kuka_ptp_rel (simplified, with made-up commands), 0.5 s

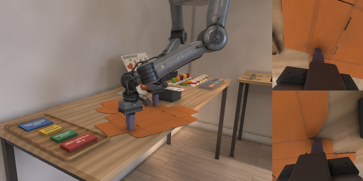R joints -18 12 -43 88 9 -66 102, 189 -71 15, 0 0 -100, -91 -41 0, 0. L joints 4 10 -13 65 -25 -65 -30, 406 221 15, 1 0 -100, -91 -41 -1, 0. Torso joints 729. Base. Camera 612 1085 402, -25 -94 -24, -97 25 2

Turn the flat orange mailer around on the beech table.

R: PTP_REL {A1 6.76, A2 -1.24, A3 9.19, A4 -4.60, A5 -15.94, A6 -1.51, A7 -11.61}
L: PTP_REL {A1 -5.71, A2 -1.54, A3 5.33, A4 5.62, A5 5.06, A6 -1.96, A7 8.27}
